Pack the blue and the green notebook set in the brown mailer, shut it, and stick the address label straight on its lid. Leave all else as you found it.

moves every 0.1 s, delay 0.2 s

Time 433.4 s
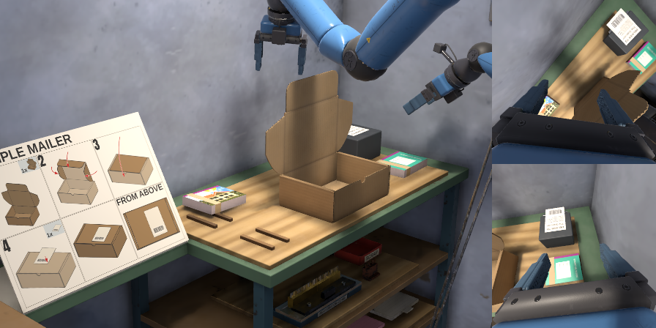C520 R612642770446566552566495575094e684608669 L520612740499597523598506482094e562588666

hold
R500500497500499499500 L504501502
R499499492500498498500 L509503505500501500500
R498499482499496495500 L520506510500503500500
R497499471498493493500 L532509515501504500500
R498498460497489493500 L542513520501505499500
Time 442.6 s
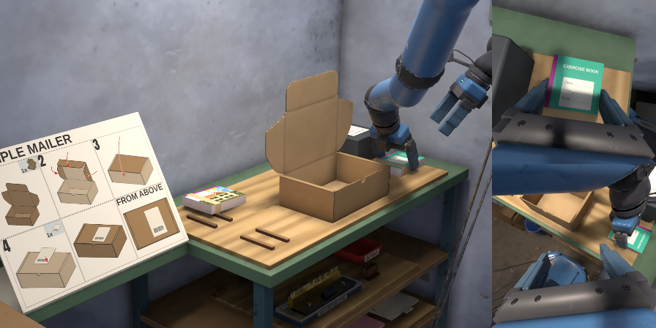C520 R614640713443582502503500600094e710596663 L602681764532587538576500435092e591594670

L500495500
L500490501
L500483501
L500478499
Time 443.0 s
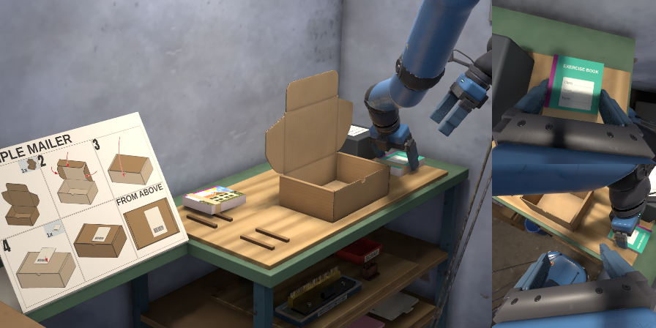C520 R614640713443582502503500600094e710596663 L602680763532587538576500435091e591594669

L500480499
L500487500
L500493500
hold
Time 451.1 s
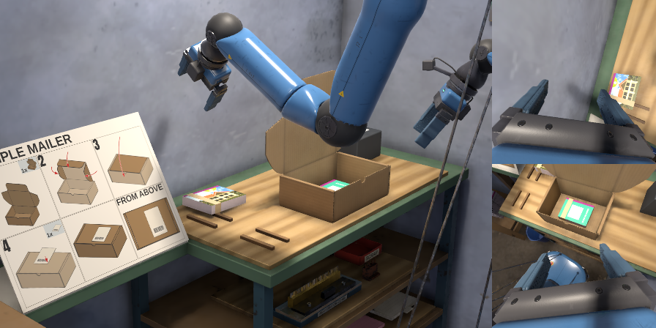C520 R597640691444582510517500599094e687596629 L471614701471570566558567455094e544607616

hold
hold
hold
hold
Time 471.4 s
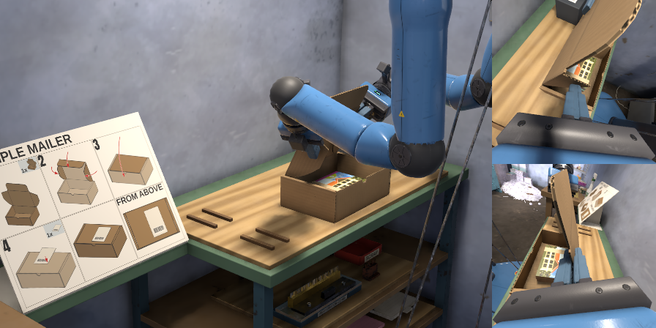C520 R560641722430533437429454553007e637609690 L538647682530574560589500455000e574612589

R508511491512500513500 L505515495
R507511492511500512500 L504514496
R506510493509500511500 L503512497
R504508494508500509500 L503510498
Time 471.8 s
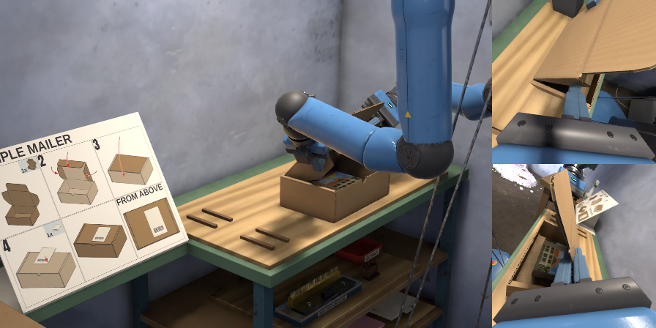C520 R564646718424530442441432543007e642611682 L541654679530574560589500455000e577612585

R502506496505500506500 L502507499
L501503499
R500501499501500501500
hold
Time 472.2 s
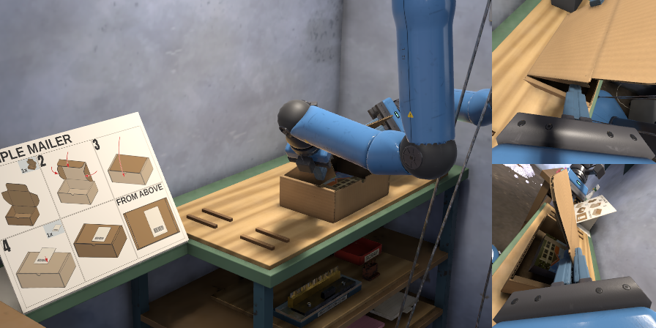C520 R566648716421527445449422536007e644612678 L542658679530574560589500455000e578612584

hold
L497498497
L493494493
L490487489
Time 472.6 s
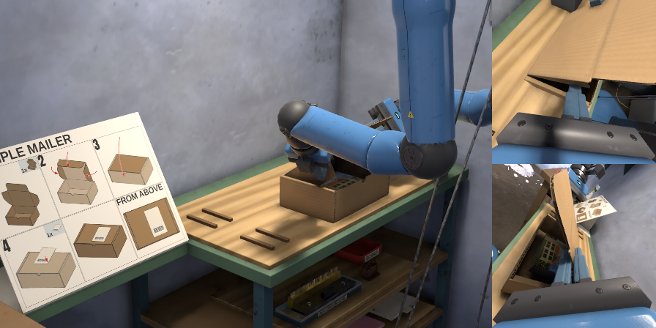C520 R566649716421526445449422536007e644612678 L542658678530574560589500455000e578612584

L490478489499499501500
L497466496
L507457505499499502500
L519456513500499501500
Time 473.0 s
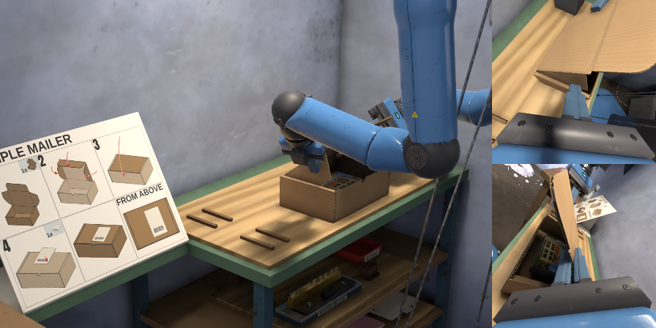C520 R566649716421526445449422536007e644612678 L538652674529574560590501456000e580611585

L528461518501500500500
L532472518501501499500
L532482514501501498500
L524490509501501498500
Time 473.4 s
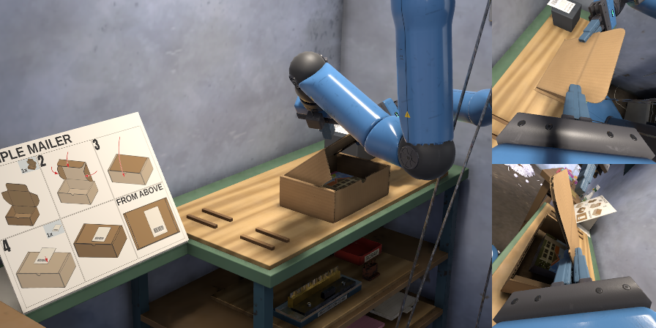C520 R566649716421526445449422536007e644612678 L547632680527575560590502457000e577612584

L516496504500501498500
L512505498
L511513493
L510518490501497500500
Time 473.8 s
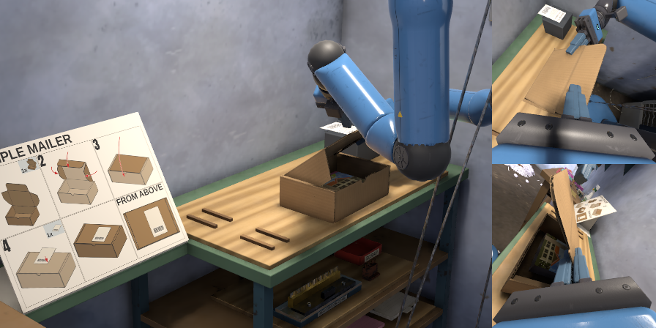C520 R566649716421526445449422536007e644612678 L557629684530574560590500456000e575612582

L509521490500494500500
L508525492499494500500
R500500500500501500500 L505527495499494500500
L501527498500493499500
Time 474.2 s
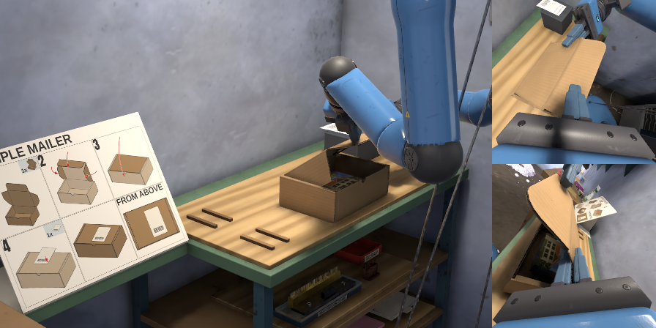C520 R566649716421526445450421535007e644612678 L561635681527574562592501460000e578610574

R500499501499501500500 L498526501500493499500
R500499501499501501500 L495525504499493500500
R500500501499501501500 L493524506498493500500
R501501501500501502500 L493520507498493500500
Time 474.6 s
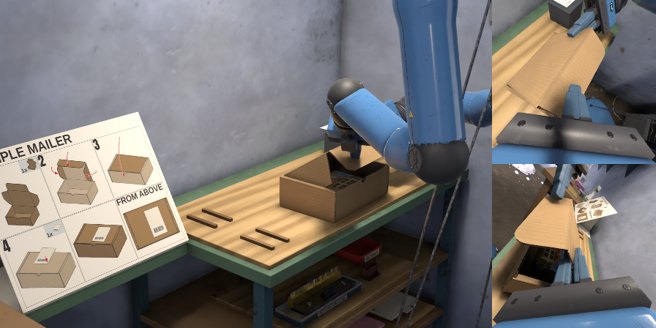C520 R566650715421527445451420533007e645612677 L561647680520573566595501470000e579608568

R501501500501501502500 L494516506499493500500
R502502498502501503500 L494514504500494500500
R502503497503500504500 L495514503499496500500
R503504497504499505500 L497514502499497500500
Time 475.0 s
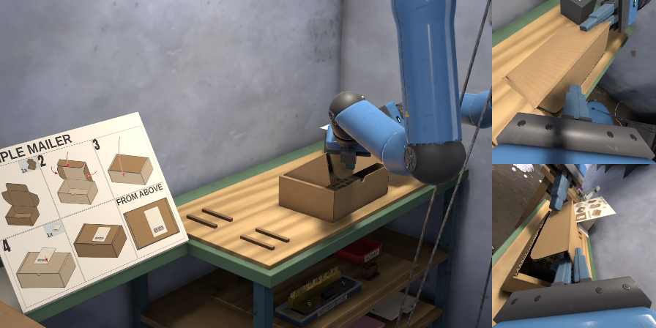C520 R567650716419525447454417532007e645612677 L558654683513573567598500480000e577608569

R503506496505499506500 L499513501
R503507496506499507500 L501510499
R503507496506499507500 L503505497
R503506497505499506500 L503500497
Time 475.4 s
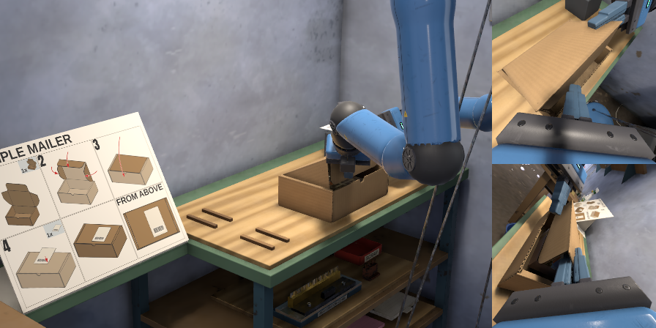C520 R568652715417523449460413527007e646612675 L558658683511574567599500483000e577608569

R503506496504498505500 L502498498
hold
R501502498501498501500 L500498501
R501501498
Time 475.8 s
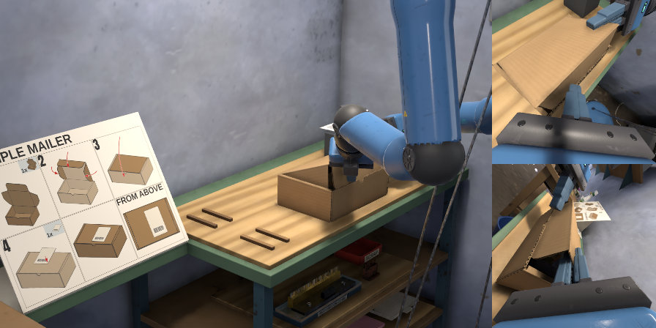C520 R568655714415519451468407520007e646612675 L559660682511574566599500483000e577608567

hold
hold
L503496498
L505492496
L504483496
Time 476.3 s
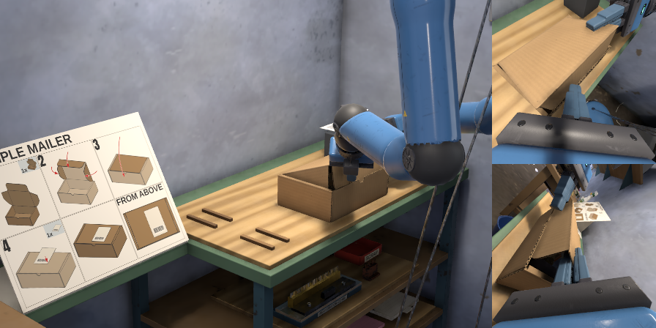C520 R568655714415519451468407520007e646612675 L559659682511574566599500483000e577608567

L501473498
L497471502
L492475507
L485487514
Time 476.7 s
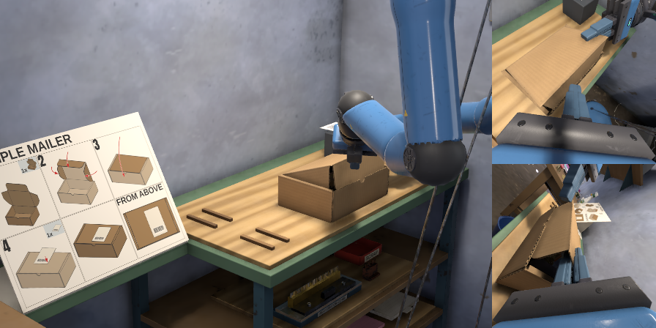C520 R568655714415518450468407520007e646612675 L561652681511574567599500484000e577607565

R501500499500500500517 L481498519
R500500500 L480504518
R500500500 L484505514
L492507507
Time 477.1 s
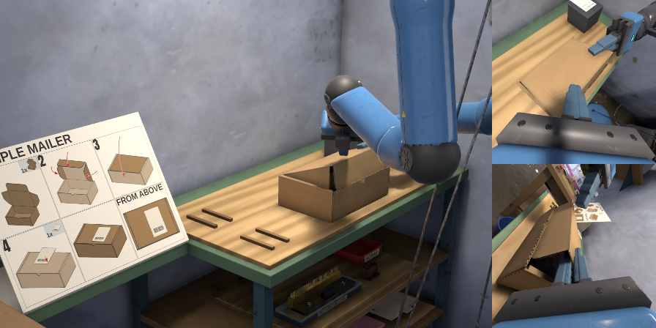C520 R569655714415518450468407520007e646612675 L554646687511574567599500484000e576609572

R501499500 L499507501
R505498503500499500497 L501505498
R510497506
R519495512
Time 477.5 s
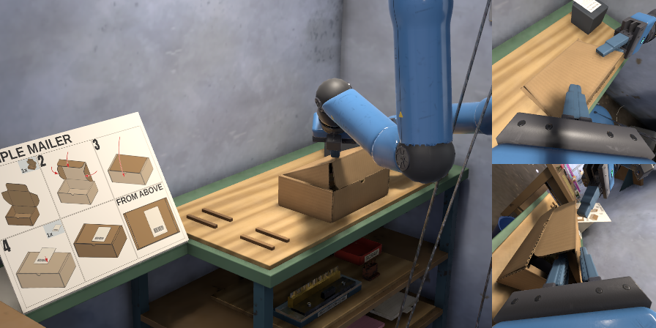C520 R569655714416519450468407520025e646612675 L551648690511574567599500483000e576611577

R526492516
R528487517
R525483515
R518484510 L502504499
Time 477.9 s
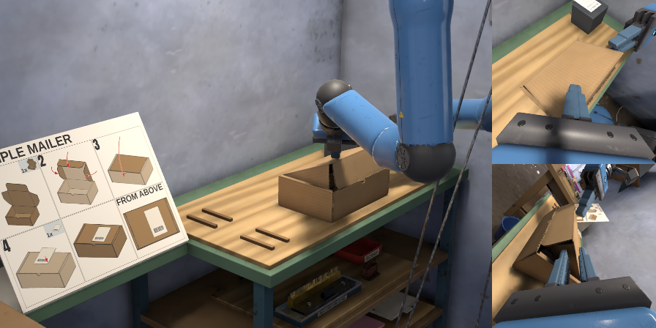C520 R578652719416519450468407520022e647612677 L551649690511574567599500484000e576611577

R511489506500500500500 L503506499
R505495503500500500503 L506509500
L508512501
R501500500 L509514501
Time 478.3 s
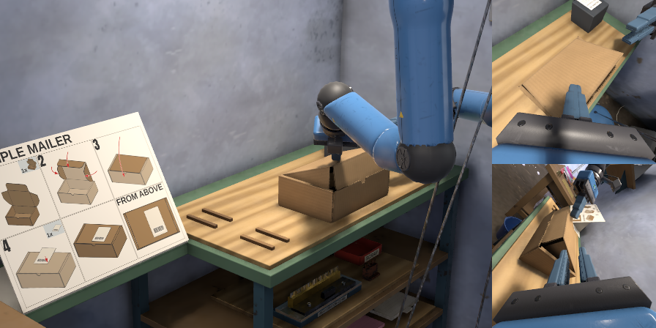C520 R585647723416519450468407519022e648612678 L551650689511574567599500484000e576611577

L509515502
L508516502
L507514503
L506512503
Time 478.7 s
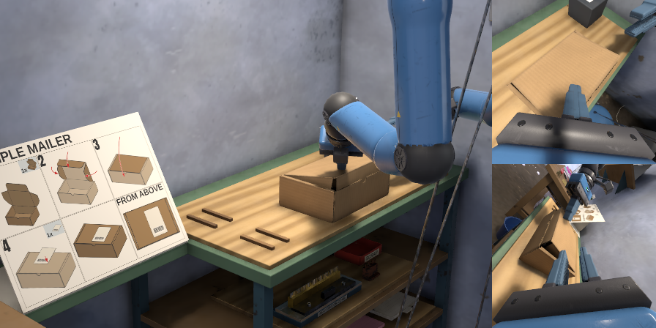C520 R586647724416519450468407519025e648612678 L555656690511574566599500484000e575610575

L504510502
L503507502
L502506502
L501504501
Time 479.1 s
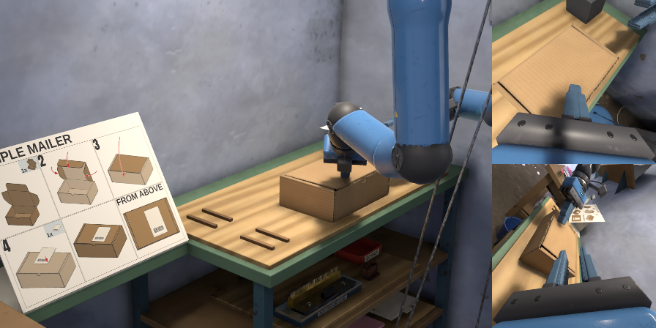C520 R586647724416519450468407519025e648612678 L557661691511574566599500484000e574611576

L501502501
hold
hold
L500495500
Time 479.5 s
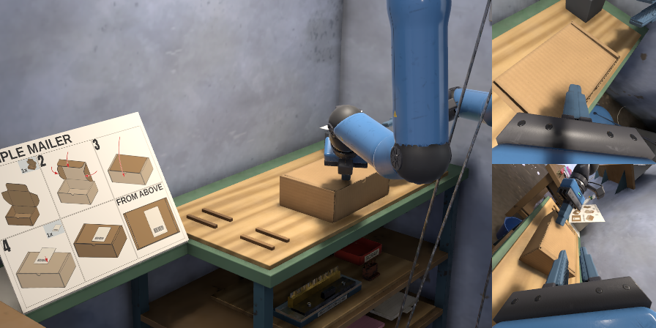C520 R586647724416519450468407519025e648612678 L558663691511574567599500484000e573611576

L500489500
L500479500
L500473500
L500477500
L500485500
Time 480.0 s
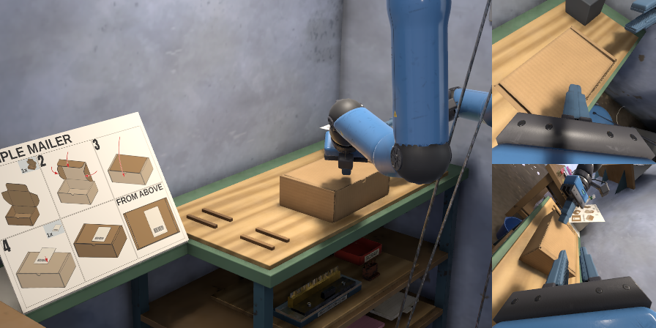C520 R586647724416519450468407520025e648612678 L558658691511574566599500484000e573611576

L500492500
hold
hold
hold
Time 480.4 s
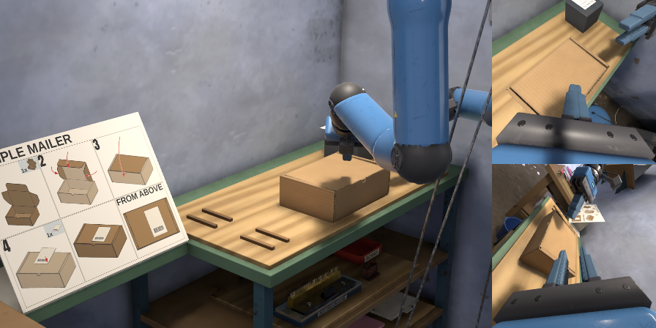C520 R586647724416519450468407519025e648612678 L558650691511574566599500484000e574611576

R499495501503500500500
R499488503505500501500
R499479505509500502500
R499470507514500502500
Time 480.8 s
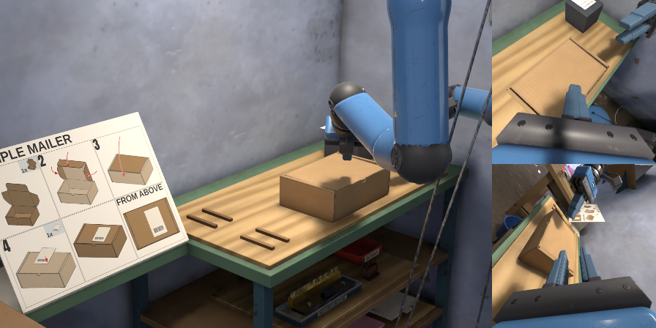C520 R585645724416520450468407517025e648612677 L558650691511574566599500484000e574611576

R498460510519500503500
R498453512522500504500
R498457511520500504500
R499464509516500503500
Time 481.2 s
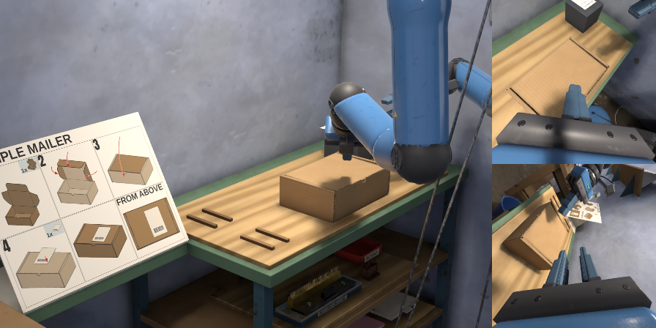C520 R585633727415527455471404498025e648613675 L558650691511574566599500484000e574611576

R499475506511500502500
R499485504507500502500
R499493502
hold
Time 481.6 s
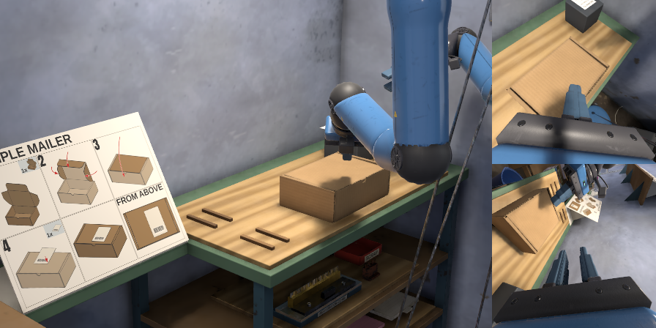C520 R584617731414534463475407474025e648612676 L558650691511574566599500484000e574611576

hold
hold
B499500506
B499501516
B498501527
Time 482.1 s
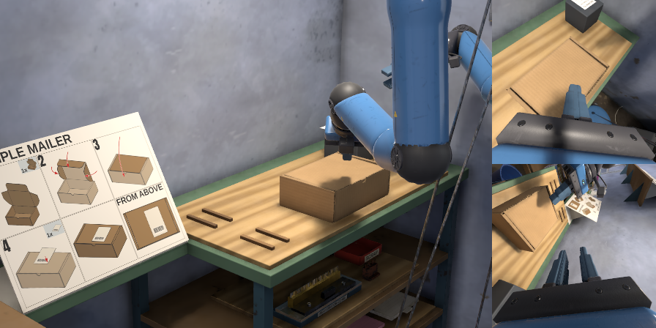C520 R584616731413534463476407472025e648612676 L558650691511574566599500484000e574611576

B497501537
B495500548
B495501557
B494501564
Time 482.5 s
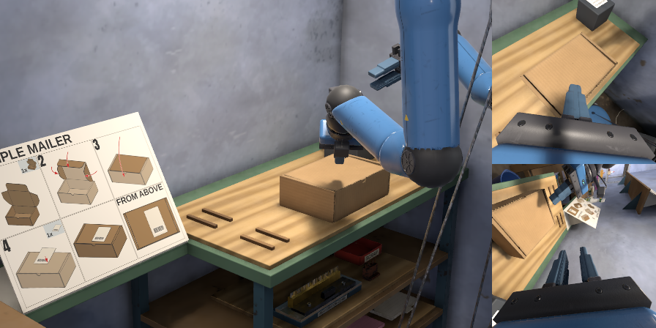C520 R576616728416534457478407470025e644612677 L552650686506574567600500491000e577611571

R501499500 B494501569
B493501574
B493501577
B493501578
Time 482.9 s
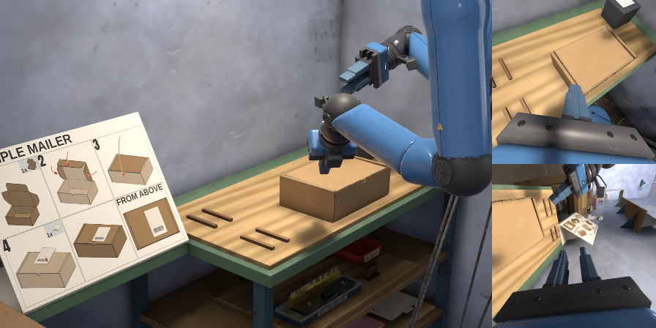C520 R554615712428534440485407466025e633612678 L541650666491574567599500513000e588611561

B493501577
B493501574
B494501570
B495501564
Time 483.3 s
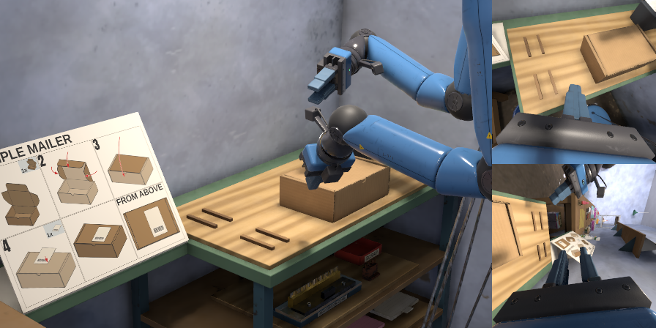C520 R535615691444534424494407463025e620612676 L533650643476574563593500536000e603611552

B495501558
B495500549
B496500539
B498501528
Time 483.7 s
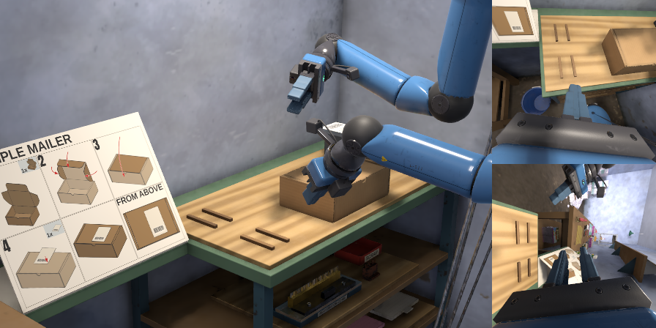C520 R524615673458534416500407463025e609612673 L530650625465574558586500551000e618611548

B499501517
hold
hold
hold
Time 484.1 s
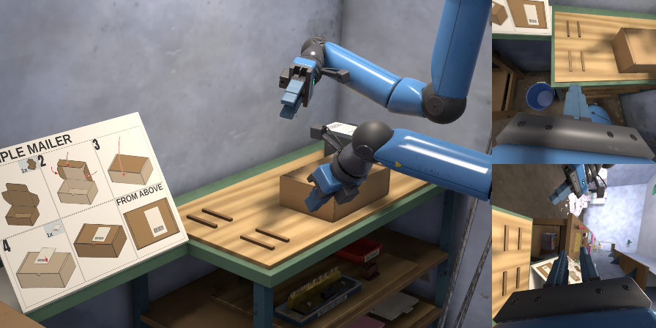C520 R520615663466534412503407463025e605612670 L531650616460574554581500559000e624611547

hold
hold
hold
hold
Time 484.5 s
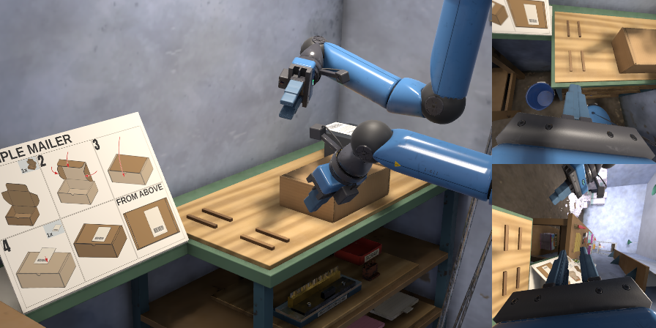C520 R520615663466534412503407463025e605612670 L530650616460574554581500559000e624611547

R500502500 L500502500
R500507500e500508500 L500507500e500508500
R500515500e500516500 L500515500e500516500
R500521500e500521500 L500521500e500520500
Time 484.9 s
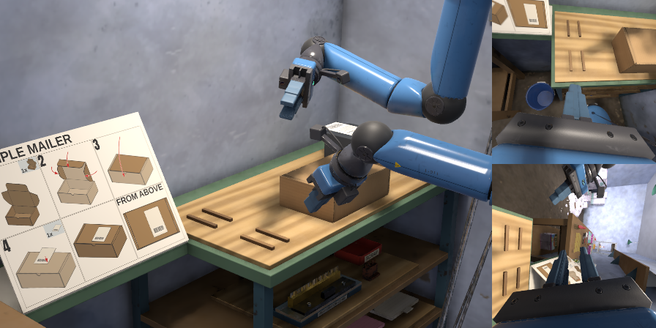C520 R520616663466534412503407463025e605612670 L530651616460574554581500559000e624611547

R500525500e501520500 L500525500e500520500
R500525500e501520499 L500524500e500520500
R500521500e500520500 L500521500e500520500
R500519500e500520500 L500519500e500520500
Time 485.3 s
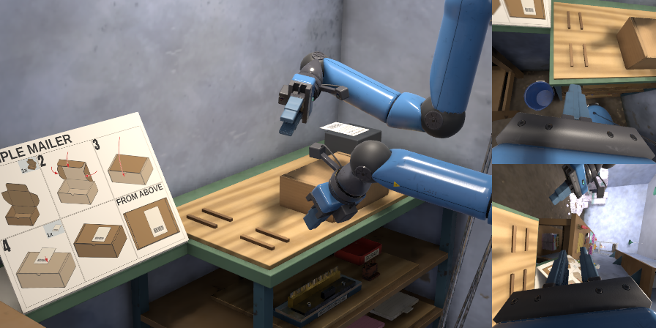C520 R520626663466534412503407463025e605620670 L530661616460574554581500559000e624618547

R500518500e500520500 L500519500e500520500
R500519500e500520500 L500519500e500520500
R500520500e500520500 L500520500e500520500
R500519500e500520500 L500519500e500520500
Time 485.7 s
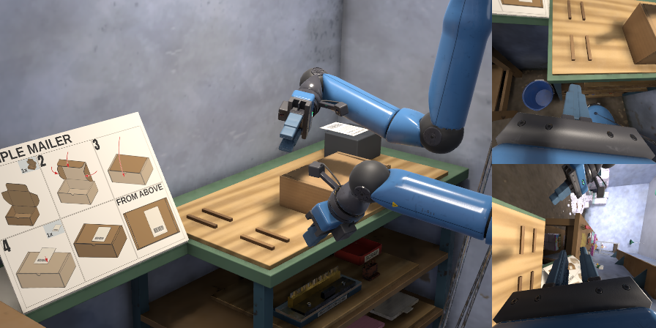C520 R520635663466534412503407463025e605629670 L530670616460574554581500559000e624627547

R500518500e500520500 L500518500e500520500
R500516500e500520500 L500516500e500520500
R500511500e499517501 L501511500e500517500
hold
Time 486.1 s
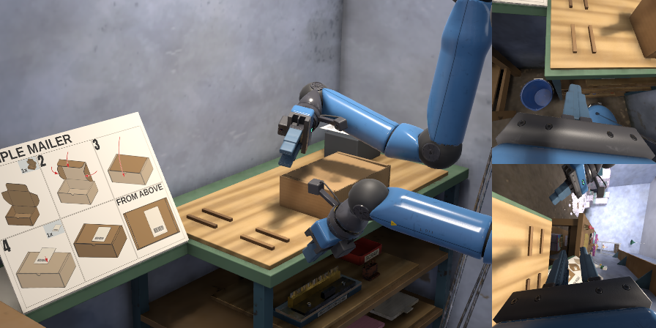C520 R520644663466534412503407463025e605638670 L530679616460574554581500559000e624636547

hold
L500500500
hold
hold
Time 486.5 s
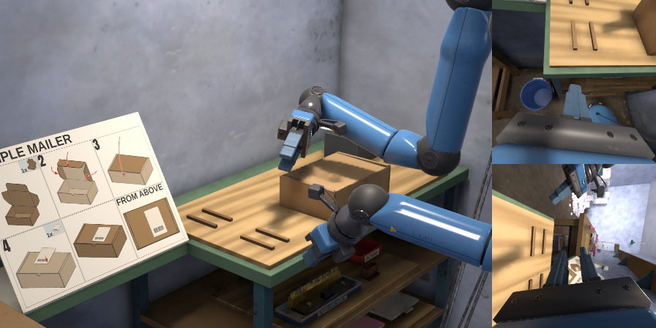C520 R520645663466534412503407463025e604642670 L531680616460574554581500559000e624640547

R500501503502500501540
R498503506505500502540
R496505512509500503540
R495507519513501504540
R493510526518501506540
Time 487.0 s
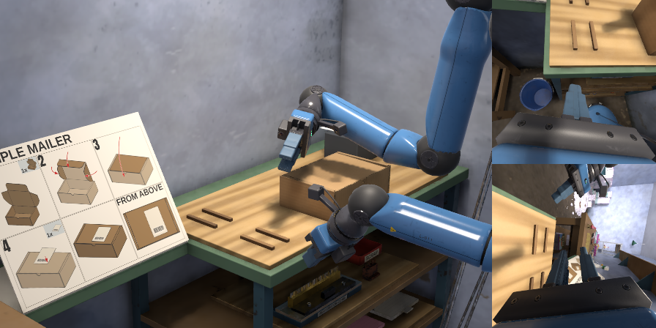C520 R520646664465536414505409460025e604642671 L530680616460574554581500559000e624640547

R491513533523500507535
R490516542529498507500
R490518550533497506500
R492519555535495504500
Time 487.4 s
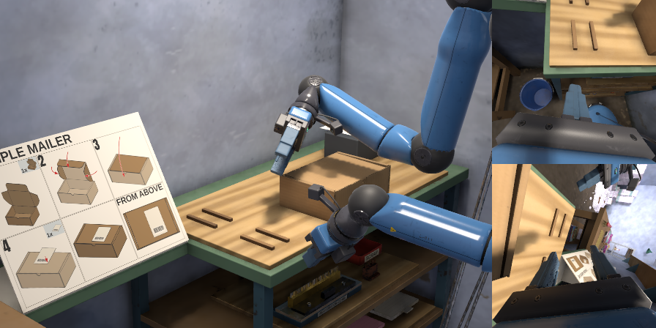C520 R516650676461554426512423437067e601642673 L531680616460574554581500559000e624640547

R495519558536492501500
R499518559536489497500
R503518558534486493500
R508517555532484488500
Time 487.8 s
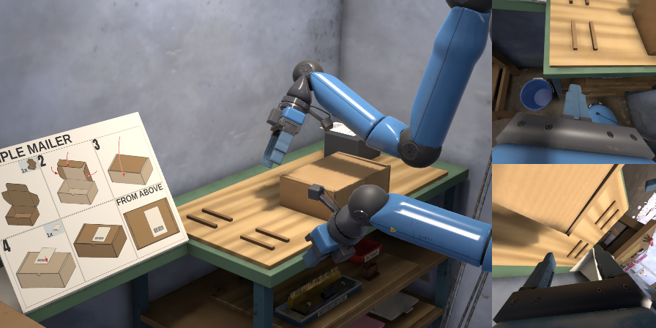C520 R513659699461582458523465409074e595640678 L530680616460574554581500559000e624640547

R513515553530484484500
R517512549527483480500
R519509547524482476500
R520505544520483473500
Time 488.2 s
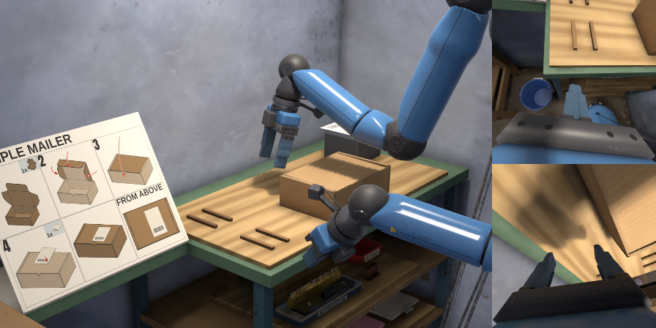C520 R515665721478597491540501408074e588637683 L530680616460574554581500559000e624640547

R522503541518484471500
R523500538515484469500
R523498536513485467500
R523495536512487466500
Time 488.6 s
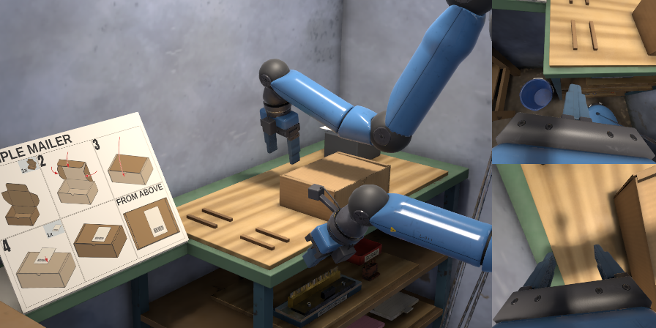C520 R525669744516595526568508427074e580634686 L530680616460574554581500559000e624640547

R523493535510488466500
R522492533509488466500
R522491532509488465500
R520490531509489465500
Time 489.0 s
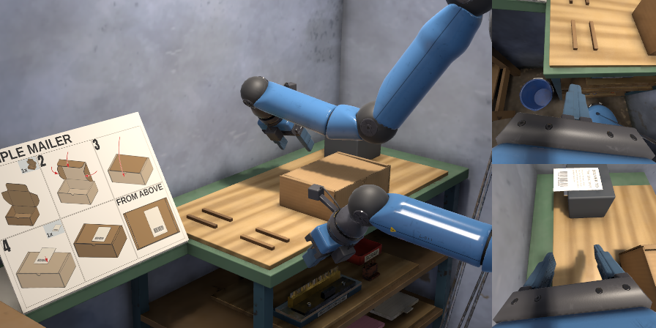C520 R535667760552571548579482442074e572629689 L530680616460574554581500559000e624640547

R518490530508489467500
R516491526506490471500
R513493521505492475500
R510494516504493480500
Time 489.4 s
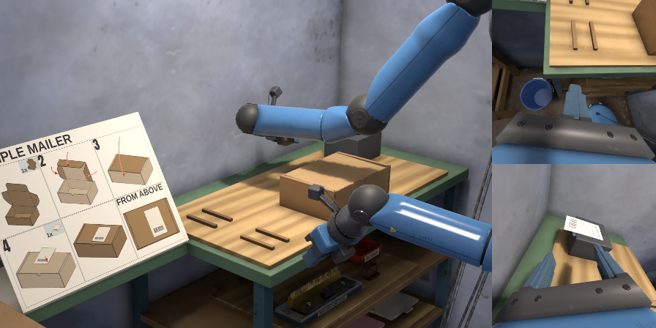C520 R544663774569532565570449450074e568626693 L530680616460574554581500559000e624640547

R507495513504494484500
R505497509503496489500
R503498505501498494500
hold
